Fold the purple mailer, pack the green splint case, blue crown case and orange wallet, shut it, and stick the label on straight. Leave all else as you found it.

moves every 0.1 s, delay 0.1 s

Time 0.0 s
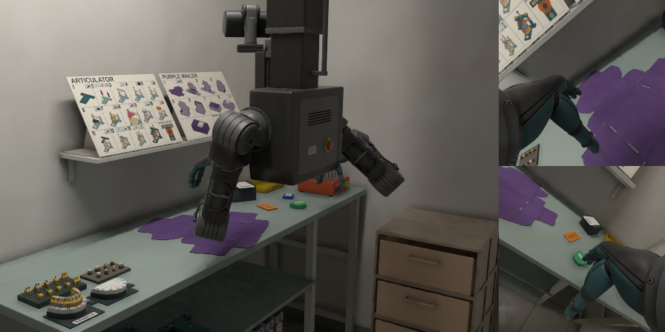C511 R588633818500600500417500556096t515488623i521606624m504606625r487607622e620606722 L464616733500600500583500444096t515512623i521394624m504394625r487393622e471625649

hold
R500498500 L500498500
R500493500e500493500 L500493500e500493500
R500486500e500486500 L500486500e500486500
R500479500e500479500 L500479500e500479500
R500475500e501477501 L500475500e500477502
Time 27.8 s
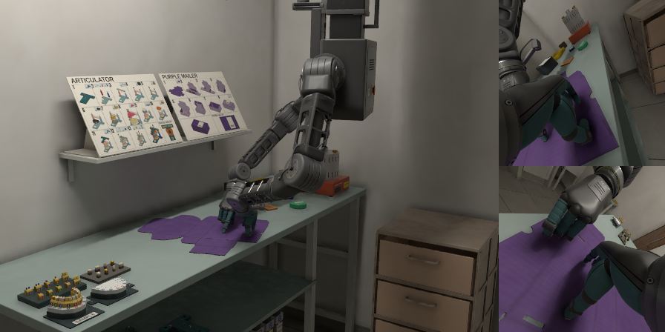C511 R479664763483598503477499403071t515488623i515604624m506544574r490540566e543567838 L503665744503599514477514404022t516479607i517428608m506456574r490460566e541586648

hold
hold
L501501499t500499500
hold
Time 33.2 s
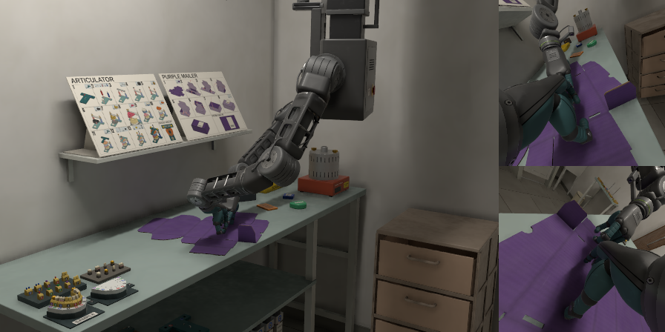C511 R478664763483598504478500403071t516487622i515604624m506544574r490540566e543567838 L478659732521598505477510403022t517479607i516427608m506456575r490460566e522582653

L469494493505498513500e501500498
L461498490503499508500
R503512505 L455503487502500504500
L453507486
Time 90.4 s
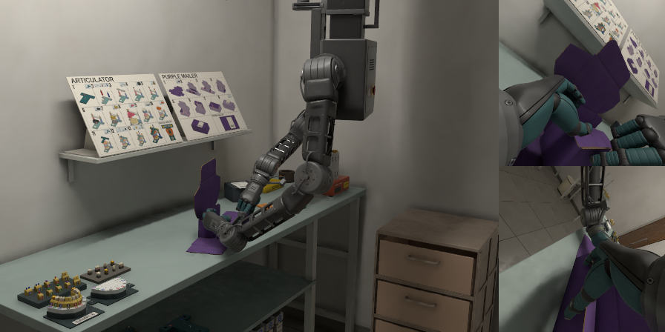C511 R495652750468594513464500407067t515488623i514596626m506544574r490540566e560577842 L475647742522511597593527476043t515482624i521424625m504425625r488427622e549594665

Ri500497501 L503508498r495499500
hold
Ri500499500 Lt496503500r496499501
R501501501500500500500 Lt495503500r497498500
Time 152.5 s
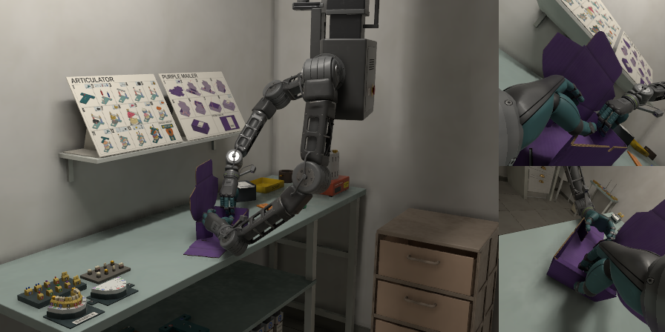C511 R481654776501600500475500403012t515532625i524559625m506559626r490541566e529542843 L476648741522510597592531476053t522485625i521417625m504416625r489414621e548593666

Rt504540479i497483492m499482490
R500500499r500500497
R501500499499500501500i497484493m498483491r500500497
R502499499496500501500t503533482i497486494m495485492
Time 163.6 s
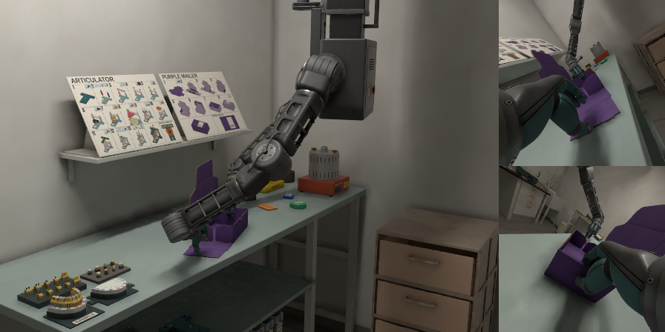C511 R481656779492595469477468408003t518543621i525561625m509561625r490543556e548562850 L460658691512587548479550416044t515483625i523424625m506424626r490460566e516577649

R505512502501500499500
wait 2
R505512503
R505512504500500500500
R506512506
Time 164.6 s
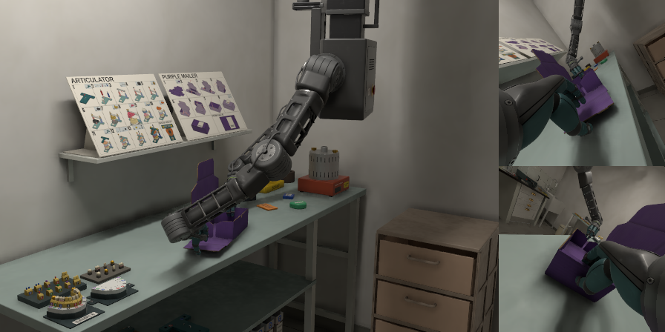C511 R481657780491594466477465409003t518544621i525561625m509561625r490543556e550564850 L460658691512587548479550416044t515483625i523424625m506424626r490460566e516576649

hold
Rt501523488
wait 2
L503504506
L505507511
L507507517
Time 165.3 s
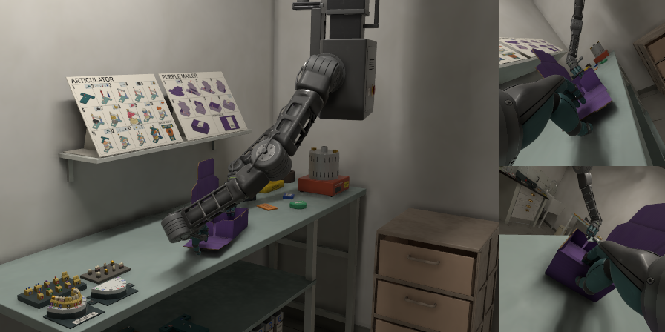C511 R481657780491593465477464410003t518544621i525561625m509561625r490543555e550564850 L460658691512587548479550416044t515483625i523424625m506424626r490460566e516577650

L507502517
R505512502504500499500 L505490514
R504512500506500498500 L503478510e516500485
R504512497508500497500 L503469511
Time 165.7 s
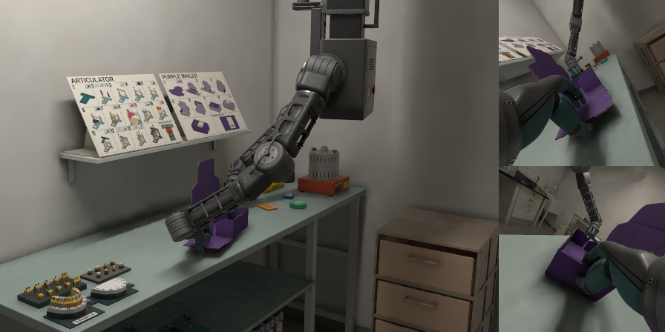C511 R481657780491593466477464409003t518544621i525561625m509561625r490543555e550564850 L462658698513587548479550416044t515483625i523424625m506424626r490460566e519578649

R504512497508500497500 L505465516
R504512496508500498500 L507463522t499499499
R504512496507500498500 L508464526
R504513496506500498500 L509467531t499498499
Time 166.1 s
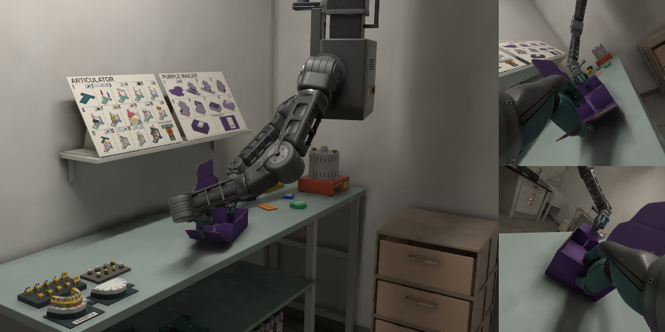C511 R481656779493596473476472407003t518543621i525561625m509561625r490543555e546560850 L464645704512587548479549416045t515484625i523424625m506424626r490460566e526576641

R504513496505500498500 L510471535
R504513496504500498500t502525487 L512477540
R504513497 L512483544t500497500
L512490547e500511514
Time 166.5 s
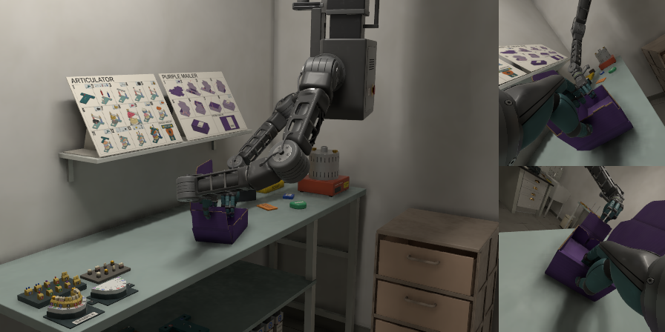C511 R481656779494597478475478406003t518543621i525560625m509560625r490542555e544557850 L468633718512587548479549416045t514484624i523424625m506424626r490460566e528575638

L512496545
L509500529
L504500510
hold
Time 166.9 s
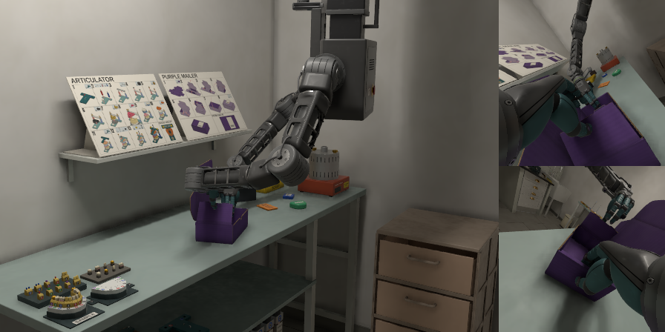C511 R481656779494598479475478406003t518543621i525560625m509561625r490542555e544557850 L472631735512587548479550416044t514483624i523424625m506424626r490460566e528579643

Lt501497500
hold
L497498486
L492493466
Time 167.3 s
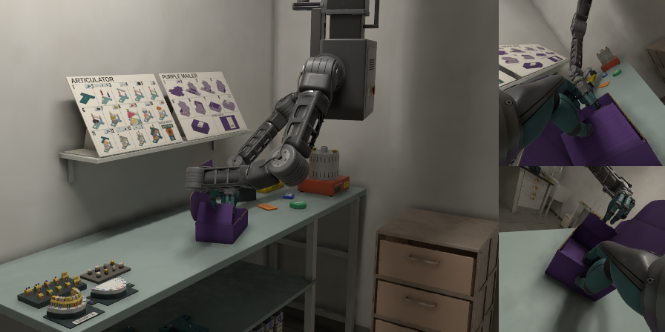C511 R481656779494598479475478406003t518543621i525560625m509560625r490542555e544557850 L472631735512587548479550416044t515483624i523424625m506424626r490460566e528579643

L487492447
L486494440
L486500440499500500500e500487485
L486507441t500501500e498490490
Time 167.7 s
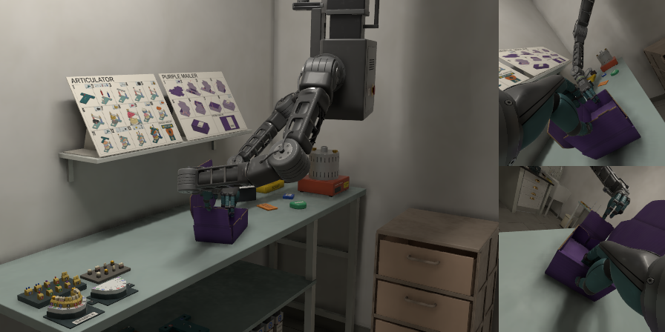C511 R481656779494598479475478406003t518543621i525560625m509560625r490543555e544557850 L466628716512587548479550416042t515481624i523424625m506424626r490460566e528574636

L487516444498500500500e495494496
L487524447
L490532457498500500500
L493539471499500500500t500501500
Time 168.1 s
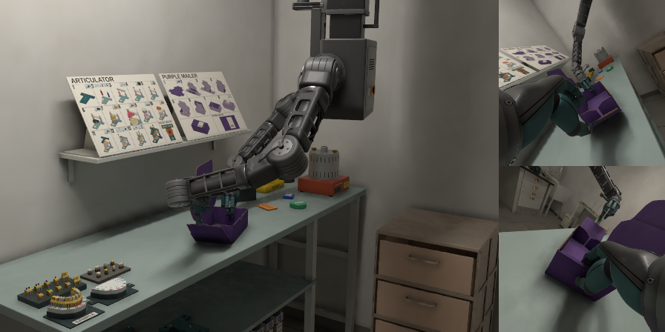C511 R481656779494598479475478406003t518543621i525560625m509560625r490543555e544557850 L461635694512587547479549415043t515482624i523424625m506424626r490460566e527571634

L498541486500500500500
L501539499501500500500
L504530511503500499500
L507517523506500498500
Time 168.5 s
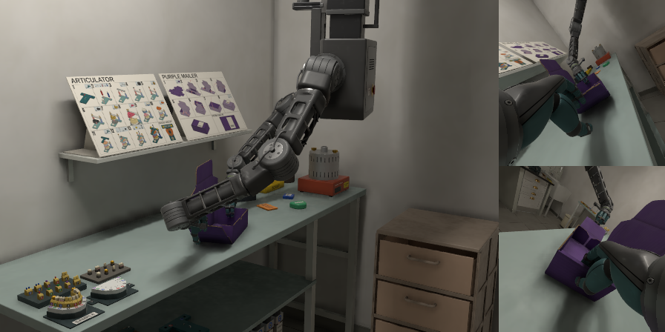C511 R481656778494598479475478406003t518542621i525560625m509560625r490542554e544557850 L460650689512587549479550416041t515483624i523424625m506428624r490460566e521574642

L511508538507501497500m500494501
L510497537508500498500m500495501
L509490533508500498500m500497500
L510488533509500497500
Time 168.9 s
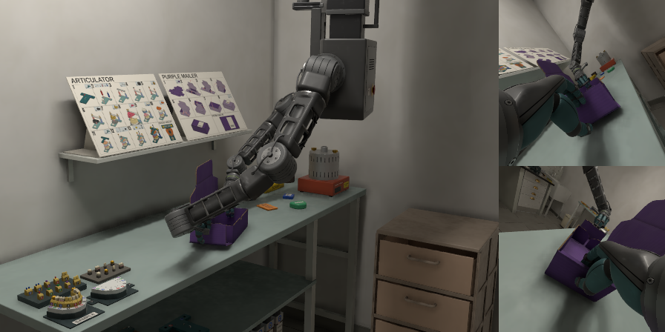C511 R481656778494598479476478406003t518542621i525559625m509560625r490543555e543557850 L463651702514580558480560423044t515483624i523424625m506423625r490460566e520578649

L509488533509500498500
L509492530508500498500
L508496528506500498500m500501500
L507498526e506508511
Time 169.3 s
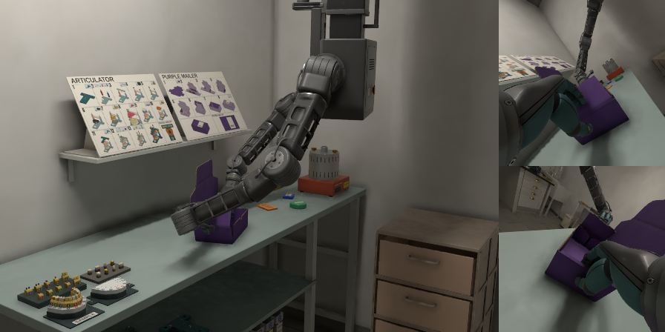C511 R481656778494598479476478406003t518542621i525559625m509560625r490543555e543557850 L467647716517572567482569430044t515483624i523424625m506422625r490460566e523582652

L507502524
L507506522498500500500m500501500
L506508518494500501500i501499500
L504506513487500503500
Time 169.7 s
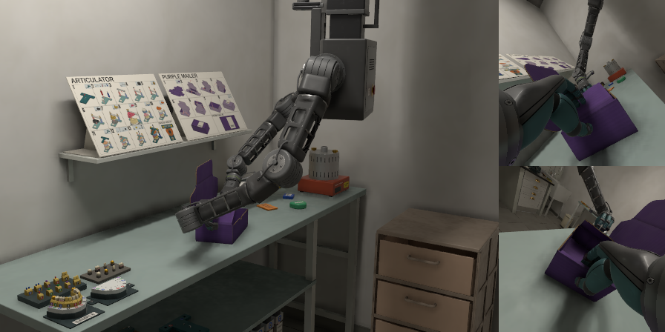C511 R481656778494598479476478406003t518542621i525559625m509560625r490543555e543557850 L469647725518571568483570431044t515483624i523424625m506424625r490460566e525584656

L504504507482500504500
L503502505480500505500
L503503506480500505500i499500500m500499501
L503505506480500505500
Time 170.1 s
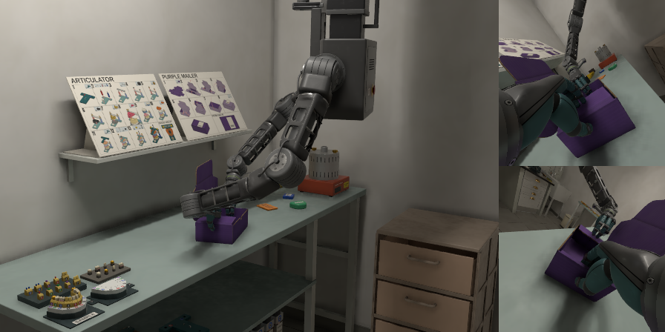C511 R481656778494598479476478406003t518542621i525559625m509560625r490543555e543557850 L470649729513587548479550416044t515483624i524423625m506424625r490460566e527583651

L503504504485500504500
L502503501492500502500
Lt500499500m501500501
L501501499
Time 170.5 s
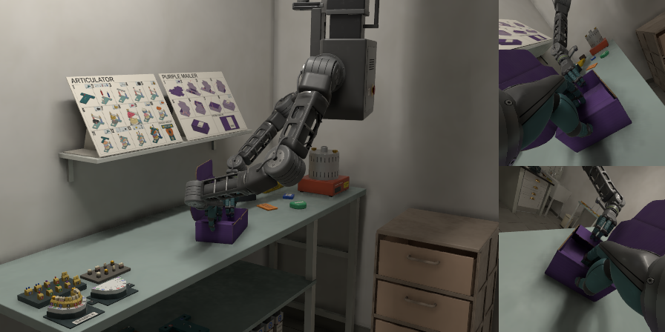C511 R481656778494598479476478406003t518542621i525559625m509560625r490543555e543557850 L470651730508594533477534409045t515484624i523423625m506423625r490460566e526580647

Lt500498500
L501501499499500500500t500499500i500504500m500501500
L502505500494500501500
L503510501487500503500i500504500e497499500
L503512501483500504500i500499500m500502499
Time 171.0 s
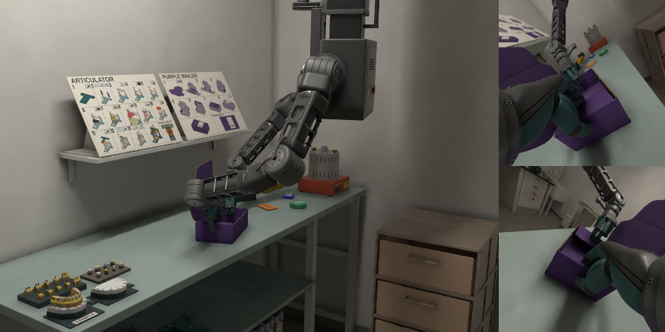C511 R481656778494598479476478406003t518542621i525559625m509560625r490543555e543557850 L470652730507596528477529407044t515484624i523426625m507423626r490460566e525580647

L502512500481500504500t500492499i500502500m500505499r500500499
L500510498483500504500t500491499r500500498
L500508498487500504500i500503499r500500497
L501505498492500502500t500494499i500504499m499504499
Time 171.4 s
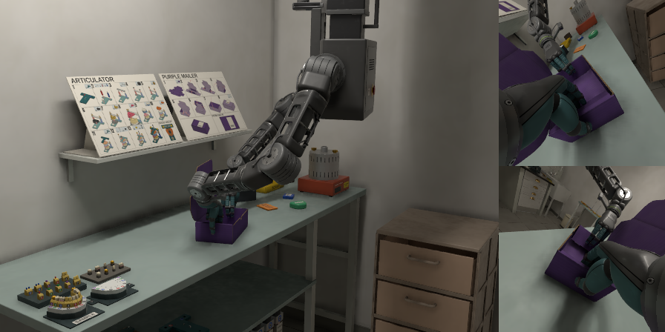C511 R481656778494598479476478406003t518542621i525559625m509560625r490543555e543557850 L470656729501600504476504403036t515479624i523428625m507427625r490460565e522579647

Lt501494499i500505499m499504499
Lt501493499m500504499r500499499
Lt501492499i500504500m500504499
Lt501490499i499505500m500504499r500500499
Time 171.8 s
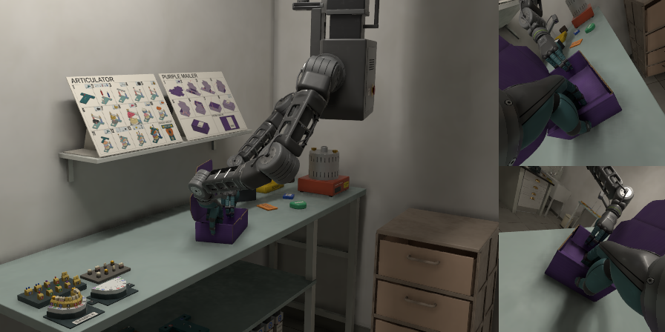C511 R481656778494598479476478406003t518542621i525559625m509560625r490543555e543557850 L470657729500600499476499403032t515477624i523431624m506430624r490459563e521578648

Lt501489498i499505499m500505499r500500499
L501501498t501487497i499506499m500505499
L501501498t501486497i500507499m500505499r500500499
L501501497t501485497m500505499
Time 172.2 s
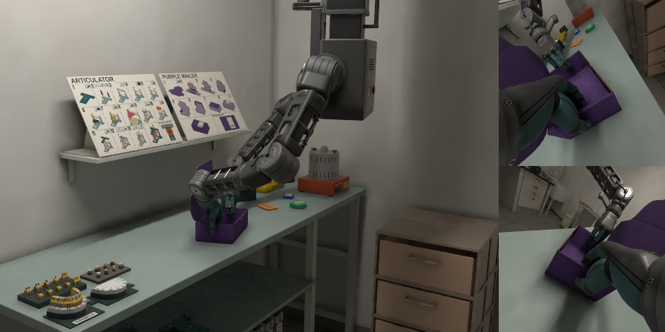C511 R481656778494598479476478406003t518542621i525559625m509560625r490543555e543557850 L470657729500600499476499403026t515475623i523434624m506433624r490459562e521578648

L501500497t501484496i500507498m500505499r500500499
Lt501483496i499508498m500506499
L501500499t501483496i499509498m500506499
L501500499t501482495m500506498r500499499
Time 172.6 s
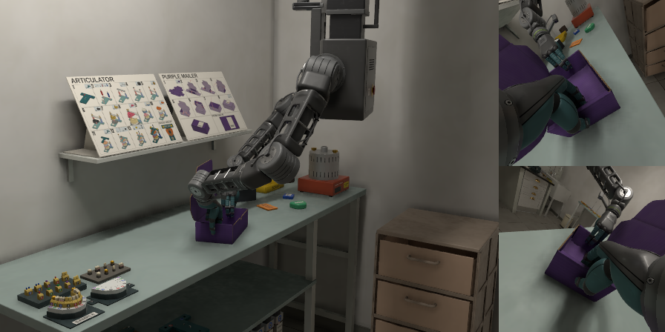C511 R481656778494598479476478406003t518542621i525559625m509560625r490543555e543557850 L470657728500600499476499403018t515470623i523438624m506437624r490459561e521578647

Lt502481494i499508498m499506498
L502500499501500500500t502479493i499510497m499508498
L501500499503500499500t502478493i499511497r500500499
L501499498507500498500t502476492m500509497
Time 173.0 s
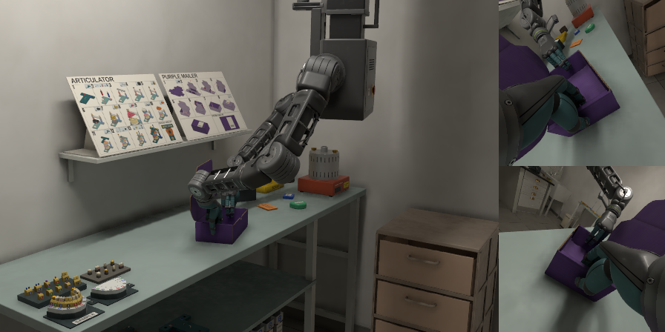C511 R481656778494598479476478406003t518542621i525559625m509560625r490543555e543557850 L470657727500600500476500403016t515469623i523439624m506438624r490458560e521578647

L500499496512500497500t503475491i498512496m500509496
L500498495515500496500t503474490m500510495r500500499
L500497495517500496500t503474490i498513495
L500496496517500496500
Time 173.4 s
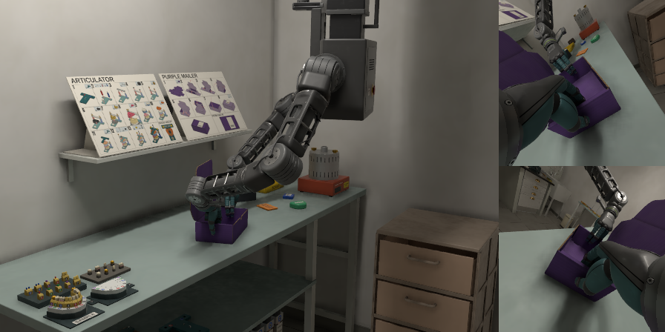C511 R481656778494598479476478406003t518542621i525559625m509560625r490543555e543557850 L469656727505599516476517404013t515468623i524439625m507439625r490458559e523579646

L500497496515500497500t503474489i498514494m499512494
L500498497510500498500t503473488i497515494
hold
Lt503472488i497517493m498514493r500499499
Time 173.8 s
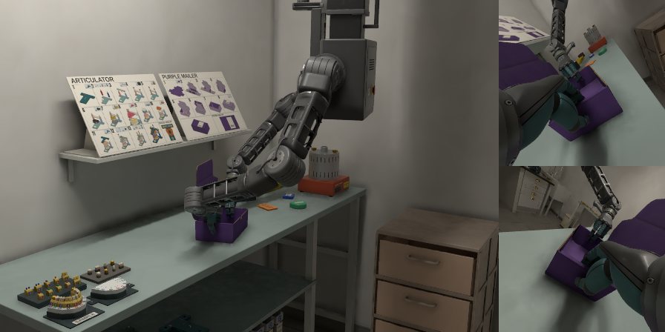C511 R481656778494598479476478406003t518542621i525559625m509560625r490543555e543557850 L469655726508594533477534409012t515466623i524439625m507439625r490458559e526581648

hold
Lt504471487i497518493m499515493
Lt504470486i496518492m500515492r500500499
Lt505469485i496519492m500516492
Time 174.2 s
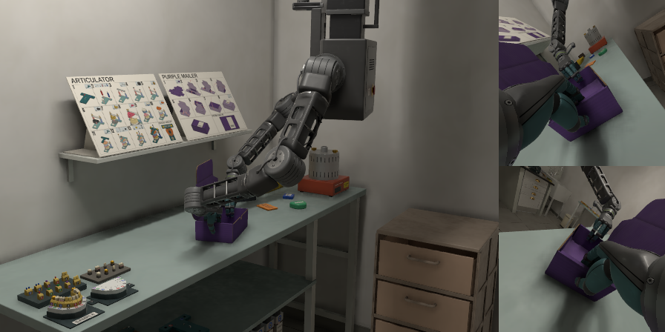C511 R481656778494598479476478406003t518542621i525559625m509560625r490543555e543557850 L469655726508594533477534409012t515466623i524439625m506439625r490457558e526581648

Lt502483494i499510496m499508496
Lt500501500i501500500m499500500r500500501
Lt500502500i501498500m499498500
Lt500504500i501496500m499496500
Lt500505500i501493500m499493500r500501502
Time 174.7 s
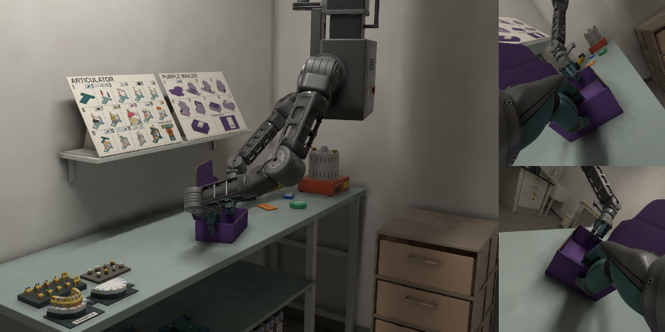C511 R481656778494598479476478406003t518542621i525559625m509560625r490543555e543557850 L469655727508594533477534409017t515470624i524438625m506437625r490457558e526581648

Lt500505500i500494499m500494499r500502504
Lt500505501i499495500m500495500r500501505
Lt500502501i499497500m501497500r500501505
L502501499495500501500r500501504
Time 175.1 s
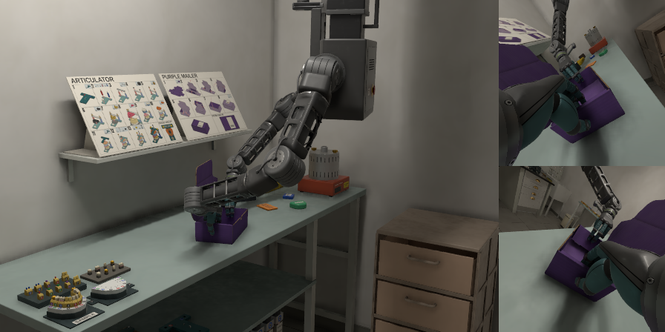C511 R481656778494598479476478405003t518542621i525559625m509560625r490543555e543557850 L469655727508594533477534409031t515476624i524429625m506429625r490459562e526581648

L503502502488500502500
L503502505483500504500i500501500m500501500
L503504505481500504500i500502500r500500501
L503506505480500505500m500502500
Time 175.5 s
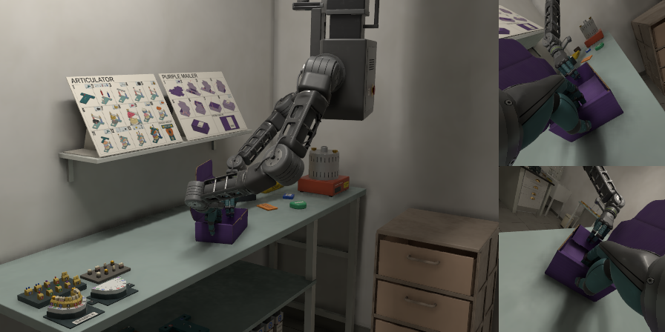C511 R481656778494598479476478405003t518542621i525559625m509560625r490543555e543557850 L470655727506597524477525406034t515476624i524428625m507428625r490460565e524579646

L503508504480500505500t501498500i500500501m500501500
L502510502481500504500t501492498i500502499m500503499r500500499
L502512501483500503500t501491498i500503499r500500497
L502510501488500503500t501490498i500505499m500504499
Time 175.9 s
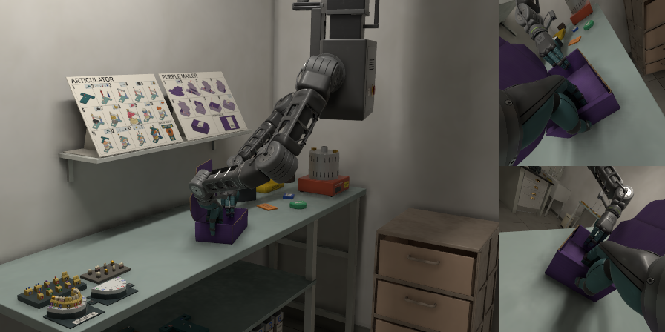C511 R481656778494598479476478405003t518542621i525559625m509560625r490543555e543557850 L470658728499600497476497403033t515476625i524428626m506429625r490460566e519578648

L502506500494500502500t500491499r500500497
Lt500490498m500503500r500500497
hold
Lt500494499m500500501r500500497
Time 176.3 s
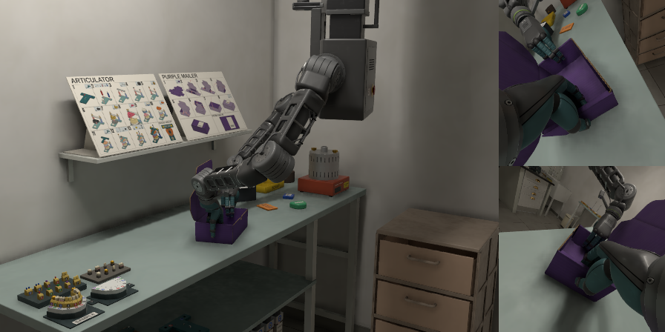C511 R481656778494598479476478405003t518542621i525559625m509560625r490543555e543557850 L470660728495598482476482405025t515473624i524433625m506432624r490460563e518578650

Lt500496499i500499500m500498500
Lt500487497i499503499m500502499r500499498
Lt501484495i499505499m500505498
L502501499t501482495i499506499m500506499r500499500
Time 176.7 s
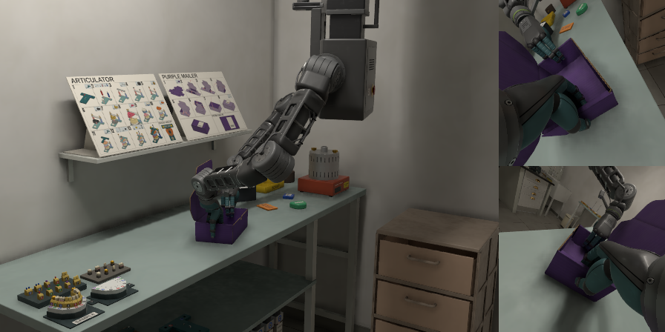C511 R481656778494598479476478405003t518542621i525559625m509560625r490543555e543557850 L470660728495598482476482405025t515473624i523433625m506432624r490459559e518578650

L502501499t501482495i500506499m499506499r500500501
L502501498t501481494i499507498m499507498
L502501498t501479493i499508498m499508497
L501501498t502478493i499509498m500509497
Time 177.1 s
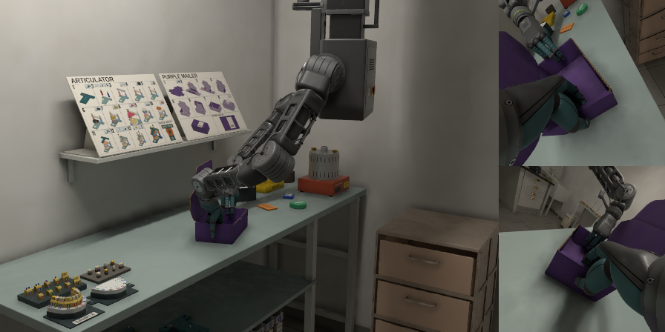C511 R481656778494598479476478405003t518542621i525559625m509560625r490543555e543557850 L470660728495598483476482405022t515471624i523434625m506433624r490458559e518578650

L501501497t502477493m500510497
hold
L501501497t502476491i499510497m500511496
L501501496501500499500t502475491i499511497r500500499
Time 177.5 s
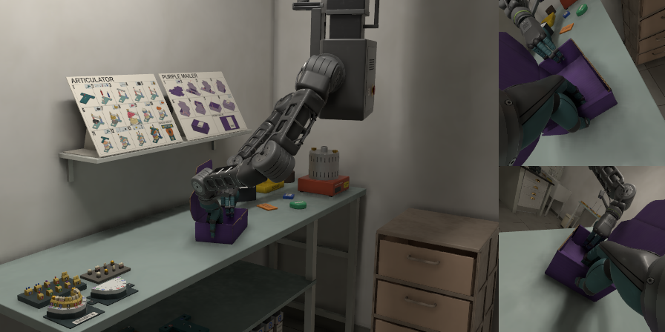C511 R481656778494598479476478405003t518542621i525559625m509560625r490543555e543557850 L470660727495598483476482404021t515470624i523434625m506433625r490458559e518578649

L501500496504500498500t502474490m499512495
L501499495506500498500t502473489i499512496m499513495
L500499494508500497500
L500499494508499498500t503471488i498512496
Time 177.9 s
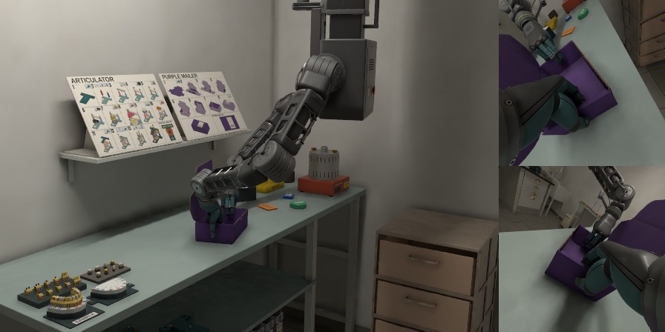C511 R481656778494598479476478405003t518542621i525559625m509560625r490543555e543557850 L470660727497599487476487404020t514470624i524435625m506435624r490457559e518577649

L499499494t503470487r500501500
Lt504469487i498512496m500512495
L499500495501500499500t504468486
hold
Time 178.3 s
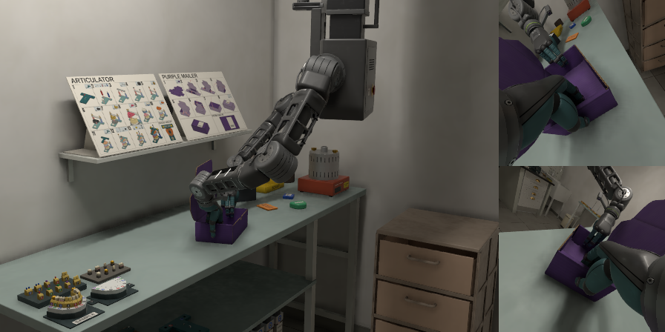C511 R481656778494598479476478405003t518542621i525559625m509560625r490543555e543557850 L470659727498600494476493403018t514469624i523436624m506436624r490456557e520577647

Lt504467484i498514495m499513494r500501500
hold
L501500498500500500500t504465483i498515495m499514493
hold
Lt505464482i498516494m499515493r500501500
